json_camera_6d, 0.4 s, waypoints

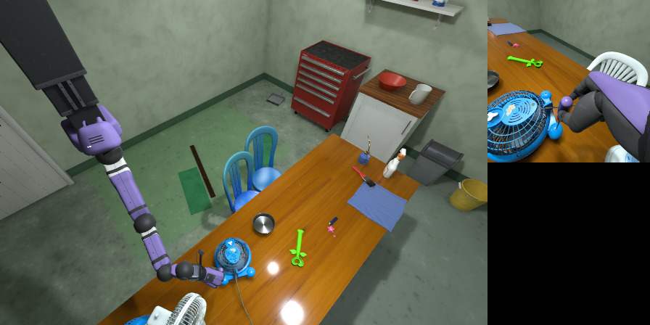R -115 551 1164, 17 28 95, 89 37 -27, 1, tips 17 31 121, 16 63 122, 7 32 70, -8 28 65, -17 31 56. Base. Camera 2238, 0 -65 -76
{"arm": {"position": [-0.115, 0.551, 1.164], "rotation": [0.422, -0.888, 0.185, 0.891, 0.368, -0.267], "gripper": 0.001, "thumb": [0.017, 0.031, 0.121], "index": [0.016, 0.063, 0.122], "middle": [0.007, 0.032, 0.070], "ring": [-0.008, 0.028, 0.065], "little": [-0.017, 0.031, 0.056]}, "base": [0.000, 0.000, 0.000]}

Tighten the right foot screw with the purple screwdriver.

{"arm": {"position": [-0.115, 0.552, 1.166], "rotation": [0.369, -0.908, 0.198, 0.917, 0.321, -0.237], "gripper": 0.000, "thumb": [0.021, 0.069, 0.100], "index": [0.024, 0.024, 0.103], "middle": [0.007, 0.032, 0.070], "ring": [-0.008, 0.029, 0.063], "little": [-0.016, 0.031, 0.057]}, "base": [0.000, 0.000, 0.000]}
